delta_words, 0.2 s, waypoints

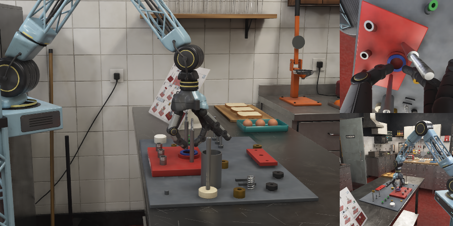R 62 383 1392, 0 100 0, 92 0 38, 20, tips 0 -19 170, 30 127 155, 0 25 171, -30 127 155. Base. Camera 465, 0 20 98, 100 0 0

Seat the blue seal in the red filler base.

R close 16t500508501i500500500m500492502r500500500 B500500500
